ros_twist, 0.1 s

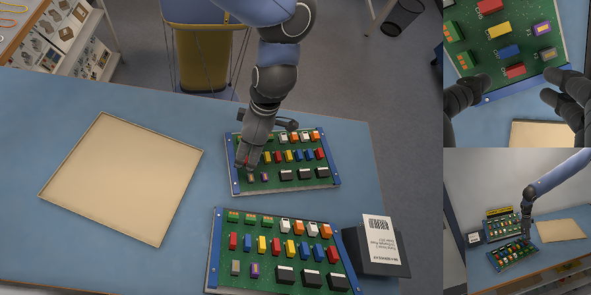R 737 42 98, 8 1 -100, 91 -40 7, 63, tips 0 -44 177, 15 42 178, -15 42 178. Camera 986 -111 657, -42 13 -90, 12 99 9

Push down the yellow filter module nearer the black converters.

twist: {linear: {x: 0.001, y: 0.065, z: 0.056}, angular: {x: -0.04, y: -0.07, z: -0.89}}
gripper: {position: 0.079}
thumb: {thumb_x: 0.000, thumb_y: 0.000, thumb_z: 0.000}
index: {index_x: 0.000, index_y: 0.000, index_z: 0.000}
middle: {middle_x: 0.000, middle_y: 0.000, middle_z: 0.000}
